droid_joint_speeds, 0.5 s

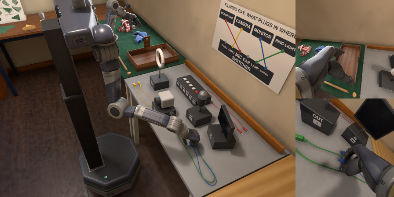R joints 82 21 -39 67 39 -56 -45, 409 -518 25, 0 2 -100, 99 -17 0, 22, tips 15 28 124, 24 65 125, 6 66 125, -10 40 66, -21 39 59. L joints 34 31 0 123 21 -112 25, 441 330 361, 24 -34 -91, -82 -57 0, 96, tips 15 12 123, 21 -106 124, 4 -106 125, -13 -107 122, -28 -104 102. Torso joints 731. Base. Camera -93 -1088 1011, 30 68 -67, 91 -41 -1

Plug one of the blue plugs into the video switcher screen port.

[0.09, -0.08, 0.02, 0.08, -0.02, -0.06, -0.08, 0.77, 0.000, 0.000, 0.000, 0.000, 0.000, 0.000, 0.000, -0.002, 0.001, 0.000, 0.000, 0.000, 0.000, 0.000, 0.000, 0.00, 0.00, 0.00, 0.00, 0.00, 0.00, 0.00, 0.00, 0.000, 0.000, 0.000, 0.000, 0.000, 0.000, 0.000, 0.000, 0.000, 0.000, 0.000, 0.000, 0.000, 0.000, 0.000, 0.000, 0.000, 0.000, 0.000]
